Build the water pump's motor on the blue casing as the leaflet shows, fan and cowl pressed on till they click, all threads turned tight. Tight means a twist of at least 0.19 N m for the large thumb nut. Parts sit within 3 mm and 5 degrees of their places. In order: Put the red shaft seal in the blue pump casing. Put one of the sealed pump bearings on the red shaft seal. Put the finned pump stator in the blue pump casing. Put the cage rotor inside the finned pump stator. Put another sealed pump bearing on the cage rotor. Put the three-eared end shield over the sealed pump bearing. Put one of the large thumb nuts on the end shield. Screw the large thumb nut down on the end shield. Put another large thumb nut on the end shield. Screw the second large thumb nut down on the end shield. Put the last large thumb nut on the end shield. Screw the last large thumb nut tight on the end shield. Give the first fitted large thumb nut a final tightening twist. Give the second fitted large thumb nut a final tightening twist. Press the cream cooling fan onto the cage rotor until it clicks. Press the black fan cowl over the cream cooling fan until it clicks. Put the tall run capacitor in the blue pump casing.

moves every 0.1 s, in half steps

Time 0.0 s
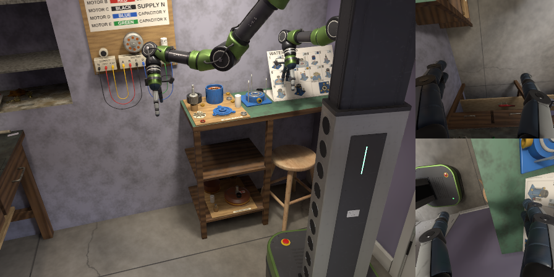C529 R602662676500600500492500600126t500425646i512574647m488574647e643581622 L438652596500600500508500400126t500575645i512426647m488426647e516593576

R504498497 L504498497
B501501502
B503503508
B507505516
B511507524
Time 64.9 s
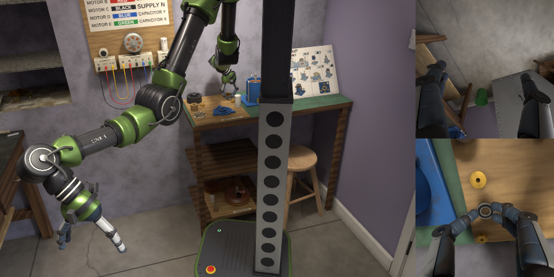C529 R525696725500600500403500476021t500481645i512519646m488519646e519610641 L425652394500600500598500481126t500575645i512426647m488426647e464593462

Ri500495499m500495499
hold
Rt500503499m500496499
Rt500504499i500495499
Rt500505498i500495498m500495498
Rt500506498i500494498m500494498
hold
R502500502t500508498i500493498m500493498
R502496502
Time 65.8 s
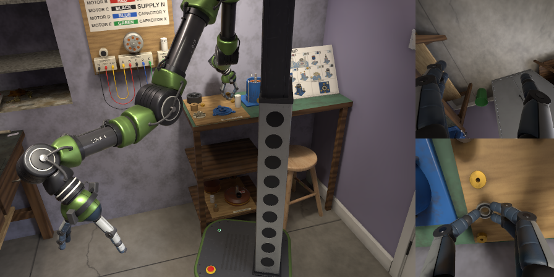C529 R525696725500600500403500476017t500484644i512517646m488517646e519610641 L425652394500600500598500481126t500575645i512426647m488426647e464593462

R504490501t500509496i500491497m500492497
R504468501
R510444498
R522418498
R540400495
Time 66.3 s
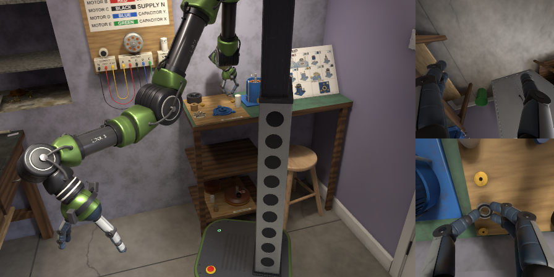C529 R526688725500600500403500476017t500484644i512517646m488517646e520611638 L425652394500600500598500481126t500575645i512426647m488426647e464593462

R557392492
R571392489
R581396488
R587400487
R593406486
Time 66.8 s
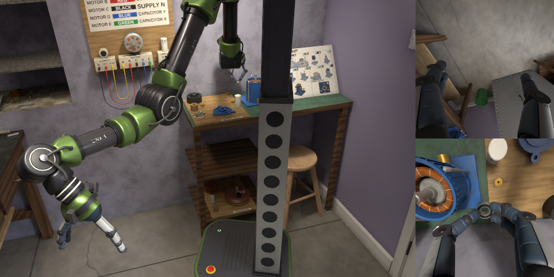C529 R540667723500600500403500476017t500484644i512517646m488517646e523612633 L425652394500600500598500481126t500575645i512426647m488426647e464593462

R597412485
R601420486
R599434486
R585460489
R565488490
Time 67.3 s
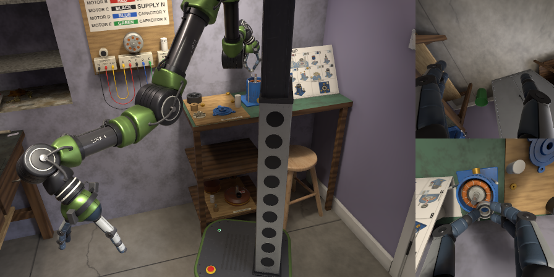C529 R559651720500600500403500476017t500484644i512517646m488517646e526612633 L425652394500600500598500481126t500575645i512426647m488426647e464593462

R540502495
hold
hold
hold
hold
R502504500
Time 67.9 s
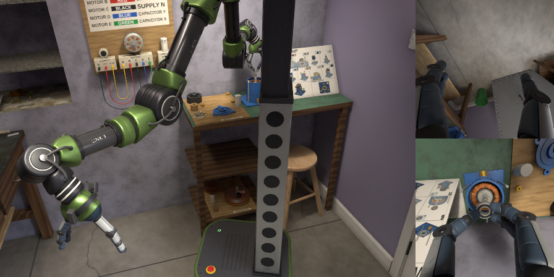C529 R564652720500600500403500476017t500484644i512517646m488517646e527612633 L425652394500600500598500481126t500575645i512426647m488426647e464593462

R502508500
R502512500
R502514500
R502514500
R502514500
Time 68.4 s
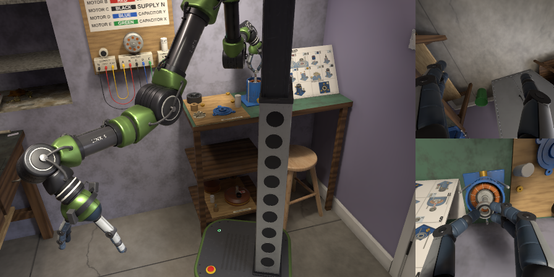C529 R564654720500600500403500476017t500484644i512517646m488517646e527612633 L425652394500600500598500481126t500575645i512426647m488426647e464593462

R502516500
R502516500
R502516500
R502514502
R502514502
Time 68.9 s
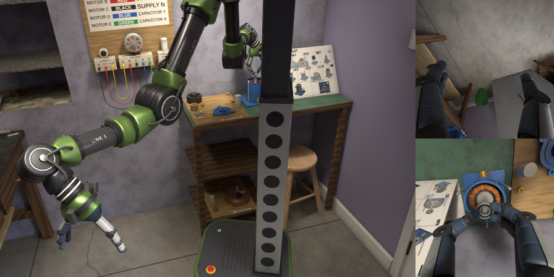C529 R564657719500600500403500476017t500484644i512517646m488517646e527612632 L425652394500600500598500481126t500575645i512426647m488426647e464593462

R502514502
R502514502
R502516500
R504516499
R504516499
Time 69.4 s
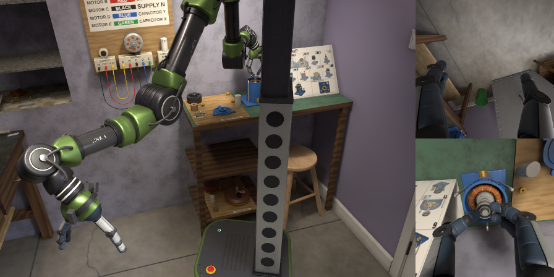C529 R564660719500600500403500476017t500484644i512517646m488517646e527612632 L425652394500600500598500481126t500575645i512426647m488426647e464593462

R502514500
R502514502
R502514502
R502516502
R502516500
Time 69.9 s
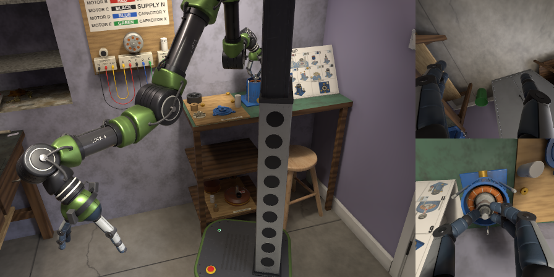C529 R564663720500600500403500476017t500484644i512517647m488517646e527612632 L425652394500600500598500481126t500575645i512426647m488426647e464593462

R502516500
R502514500
R502514502
R502514502
R502516502
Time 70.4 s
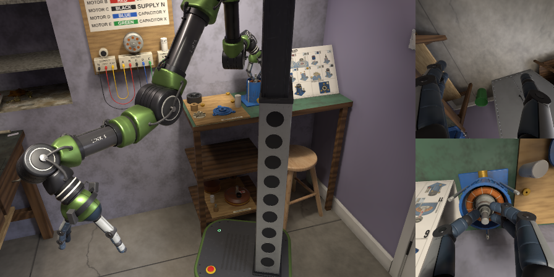C529 R564666719500600500403500476017t500484644i512517647m488517646e527612632 L425652394500600500598500481126t500575645i512426647m488426647e464593462

R502514500
R502510500
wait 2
Rt500510497m500492497
Rt500505498i500496498m500496498
Rt500495501i500504500m500504500
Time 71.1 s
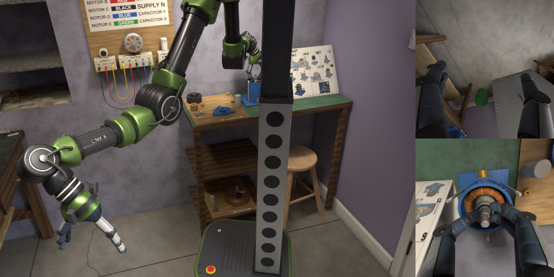C529 R564667719500600500403500476017t500483644i512517646m488517646e527612632 L425652394500600500598500481126t500575645i512426647m488426647e464593462

Rt500490501i500509500m500509500
Rt500488502i500510501m500510501
Rt500488502
Rt500494501i500503500m500503501
Rt500499500m500501500
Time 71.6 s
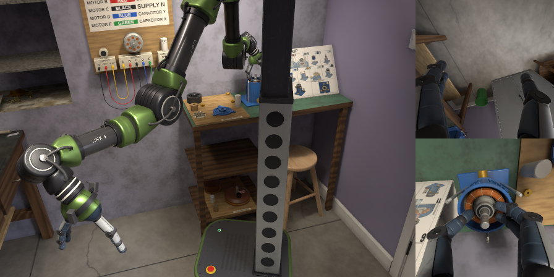C529 R564668719500600500403500476038t500471646i512526647m488527647e527612631 L425652394500600500598500481126t500575645i512426647m488426647e464593462

R502498502
R502488502
R502478502t500501500
R502472500
R502474500
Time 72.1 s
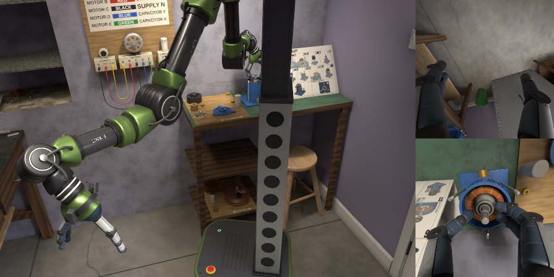C529 R564665720500600500403500476037t500472646i512526647m488527646e527612632 L425652394500600500598500481126t500575645i512426647m488426647e464593462

hold
hold
hold
hold
R500478498500498500500t500495500i500505500m500505500
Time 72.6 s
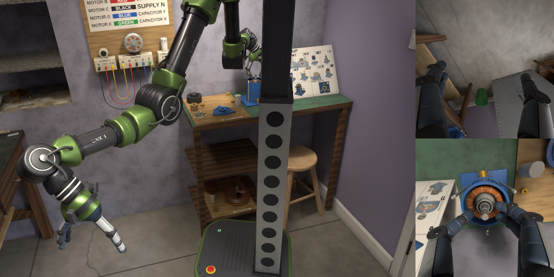C529 R564663719500600500403500476037t500472646i512526647m488527646e527612632 L425652394500600500598500481126t500575645i512426647m488426647e464593462

R497458494t500487500i500514500m500513500
R485450484500494500500t500479500i500522500m500521500
R471454475500490500500t500474500i500526500m500526500
R459468465500488500500t500472500i500528500m500528500
R452478460500486500500t500472500i500528500m500529500
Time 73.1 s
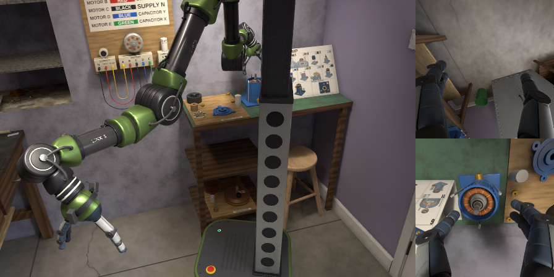C529 R559654715501600501404501470100t500440646i512558647m488558647e525613627 L425652394500600500598500481126t500575645i512426647m488426647e464593462

R450488456498486502500m500520500
R448496456498484502500t500489499i500511499m500511499
R450504456498484502500
R450508456500484500500
R450510456500484500500
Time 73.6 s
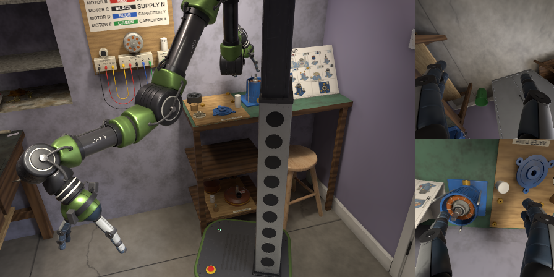C529 R548654706501600500408501460126t500425646i512573647m488573647e523613616 L425652394500600500598500481126t500575645i512426647m488426647e464593462

R448512456500484500500
R448516456500484502500
R450518456500484502500
R452522458498486502500
R452524458498486502500
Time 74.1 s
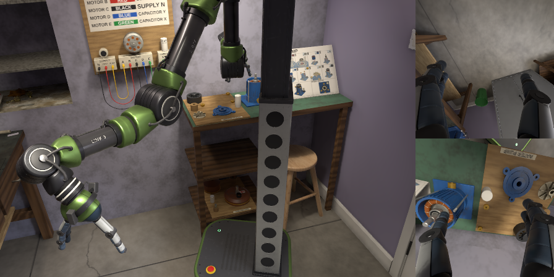C529 R536657697500600500413500450126t500425646i512574647m488574647e523613604 L425652394500600500598500481126t500575645i512426647m488426647e464593462

R452526460498486502500
R452528460500484500500
R452530460500484500500
R452532460500486500500
R455534461500486502500
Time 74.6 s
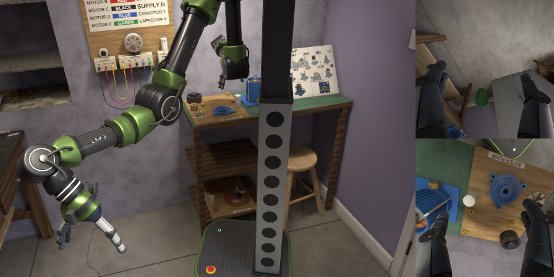C529 R526663688501600500419501441126t500425646i512574647m488574647e526611594 L425652394500600500598500481126t500575645i512426647m488426647e464593462

R457538463498486502500
R457542463498486502500
R460544467500488502500
R462548468500488502500
R464550470500490500500
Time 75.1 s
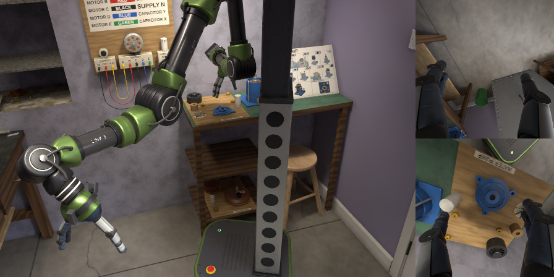C529 R517672681500600500425500434126t500425646i512574647m488574647e531609589 L425652394500600500598500481126t500575645i512426647m488426647e464593462

R469554473500490500500
R473560476500492500500
R481560483498494502500
R488556490
R495538495500498502500
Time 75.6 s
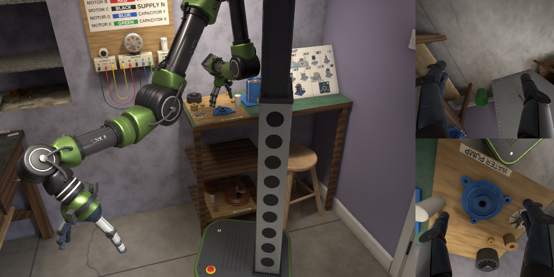C529 R512683677500600500428500431126t500425646i512574647m488574647e535609589 L425652394500600500598500481126t500575645i512426647m488426647e464593462

hold
hold
R502502502
hold
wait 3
R501500504
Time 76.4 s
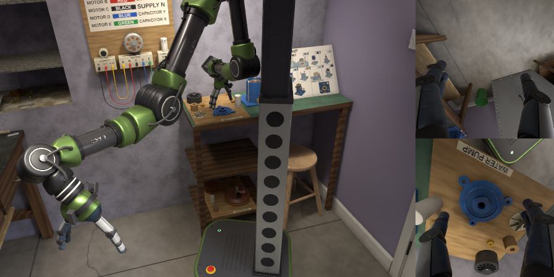C529 R512685677500600500428500431126t500425646i512574647m488574647e535609589 L425652394500600500598500481126t500575645i512426647m488426647e464593462

hold
hold
hold
R500522502498500500500
R500542500
R500558500
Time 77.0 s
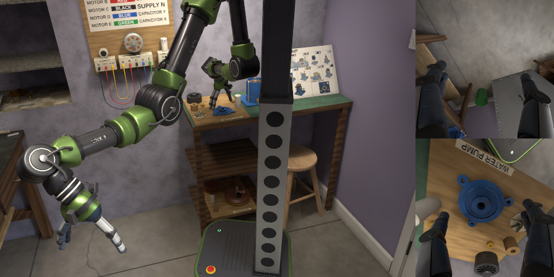C529 R512688677500600500428500431126t500425646i512574647m488574647e535609590 L425652394500600500598500481126t500575645i512426647m488426647e464593462

R500560500
R500550502
R502538502
R502524500
hold
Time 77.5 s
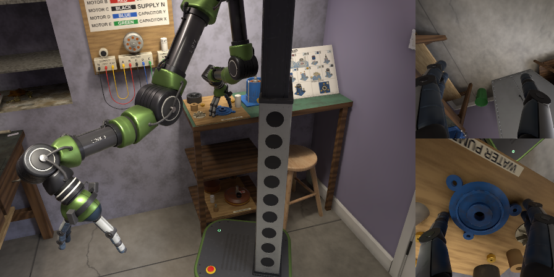C529 R511697677500600499428500431126t500425646i512574647m488574647e533610593 L425652394500600500598500481126t500575645i512426647m488426647e464593462

hold
hold
hold
Rt500508500i500491500m500491500
Rt500512500i500488500m500488500
Rt500511500i500489500m500488500
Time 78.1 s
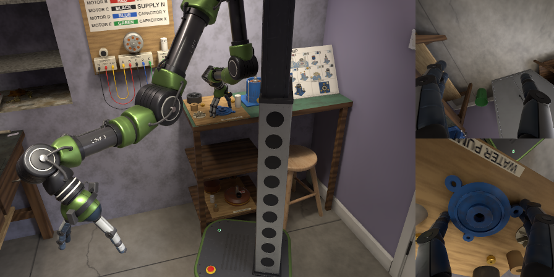C529 R511698677500600500428500431121t500429645i512567647m488568646e533610593 L425652394500600500598500481126t500575645i512426647m488426647e464593462

Rt500502501i500500501m500498501
Rt500509504i500496502m500493503
Rt500516505i500490503m500488504
Rt500519505i500486503m500485504
R502500502t500519504i500486503m500483504
Rm500483503
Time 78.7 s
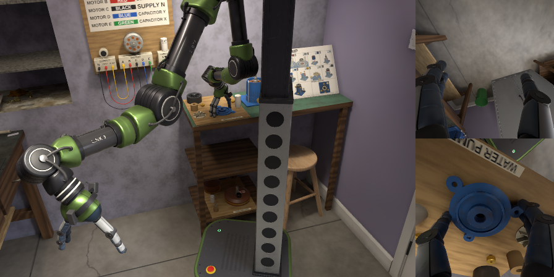C529 R511698677500600500428500431118t500432646i512564648m488569646e534610593 L425652394500600500598500481126t500575645i512426647m488426647e464593462

Rm500481503
Ri500489502
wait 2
R502496502
R503488504
R503464504
R505436503
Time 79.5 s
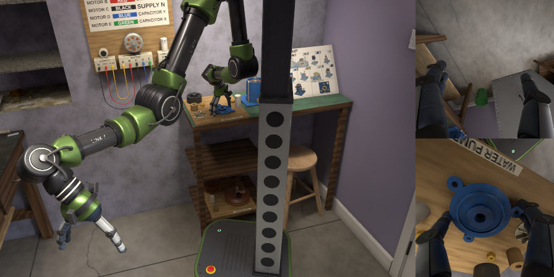C529 R511695677500600500428500431117t500432646i512564648m488569646e534610592 L425652394500600500598500481126t500575645i512426647m488426647e464593462

R512406508
R521382515
R534374529
R547374538
R564386552
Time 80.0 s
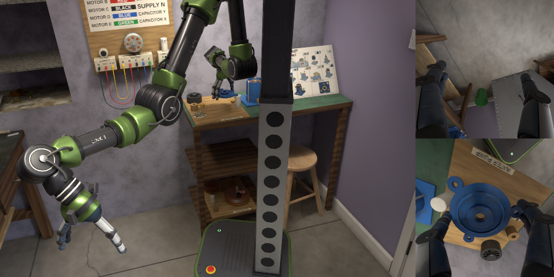C529 R517671682499600500428499431117t500432646i512564648m488569646e532609588 L425652394500600500598500481126t500575645i512426647m488426647e464593462

R576398562
R588412572
R595424577
R602438581
R606450585
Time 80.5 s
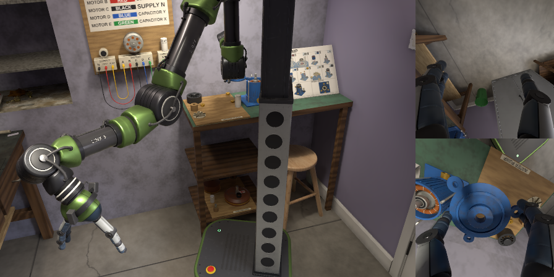C529 R535655696499600499428499431117t500432646i512564648m488568646e523612598 L425652394500600500598500481126t500575645i512426647m488426647e464593462

R609464588
R611474590
R609486590502498498500
R604496585t500517503i500490502m500480504
R585512566
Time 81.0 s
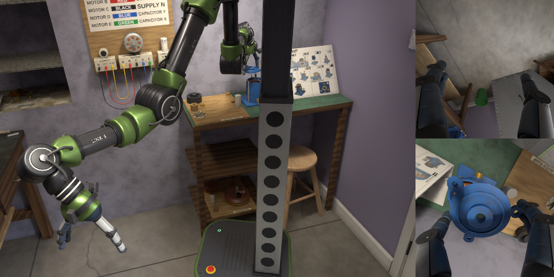C529 R556651714500600499429499430117t500432646i512564648m488568646e524613618 L425652394500600500598500481126t500575645i512426647m488426647e464593462

R561522546
R533520527
hold
hold
R502500500500500500500
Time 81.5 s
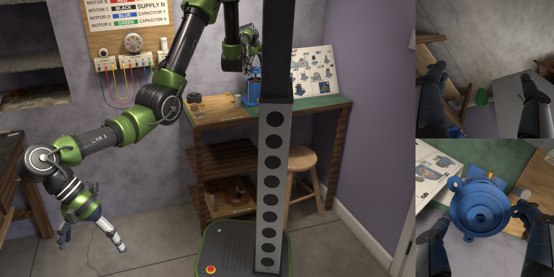C529 R562654718500600500429500430117t500432646i512564648m488568646e526613625 L425652394500600500598500481126t500575645i512426647m488426647e464593462

hold
hold
R504502499
R504506499500500498500
R504510499499500496500
R502512500
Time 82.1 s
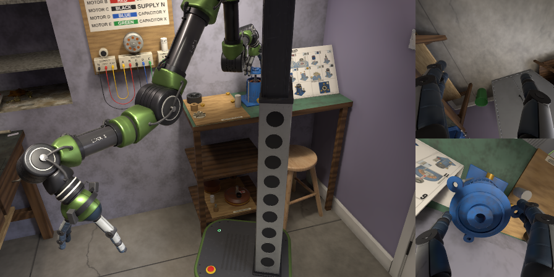C529 R562656718501600499429500430117t500432646i512564648m488568646e526613625 L425652394500600500598500481126t500575645i512426647m488426647e464593462

R502514500497500496500
R504514499497502496500
R504514499497502496500
R504514499
R502514500500500498500
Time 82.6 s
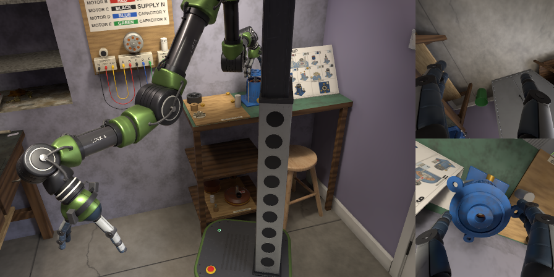C529 R562659718503600498428501431117t500432646i512564648m488568646e525613625 L425652394500600500598500481126t500575645i512426647m488426647e464593462

R502514500i500491501m500479504
R502514500
R502514500
R502514500
R502514500
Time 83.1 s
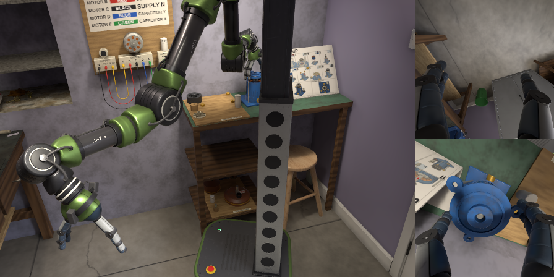C529 R562662718504600498428501430117t500432646i512564647m488568646e525613624 L425652394500600500598500481126t500575645i512426647m488426647e464593462

R502514502
R502514502
R502514500
R502514500
R502514500
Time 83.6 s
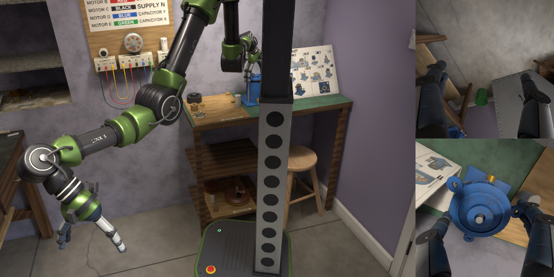C529 R562665718504600498428501430117t500432646i512564647m488568646e525613624 L425652394500600500598500481126t500575645i512426647m488426647e464593462

R502514502
R502514500
R502514500
R502514500
R502512500
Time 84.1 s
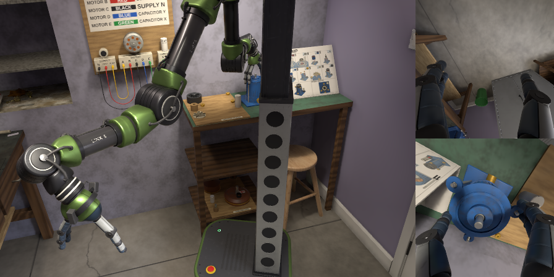C529 R562668718504600498428501430117t500432646i512564647m488568646e525613624 L425652394500600500598500481126t500575645i512426647m488426647e464593462

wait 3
R502504500t500509502i500496501m500489503
Rt500501500i500501500m500500501
Rt500499500i500502500m500502500
Rt500498500i500503500m500503500
Rt500497501i500504500m500503500
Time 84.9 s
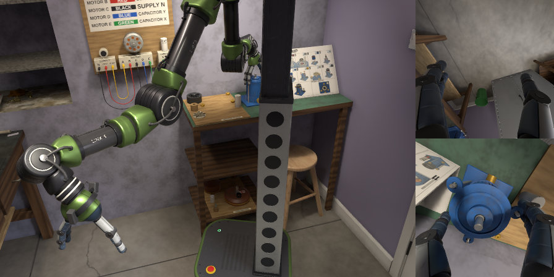C529 R562669718504600498428501430122t500429645i512566647m488571646e525613624 L425652394500600500598500481126t500575645i512426647m488426647e464593462

Rt500496501i500508500m500504500
Rt500496500m500502500
Rt500498500
R502490502
R502472502
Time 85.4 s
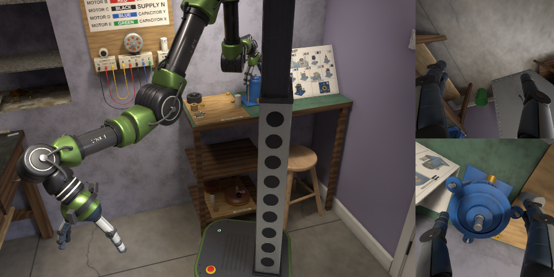C529 R562669718504600498428501430126t500425646i512574647m488574646e525613624 L425652394500600500598500481126t500575645i512426647m488426647e464593462

R502456502
R502450502
R502460502
R502476502
hold
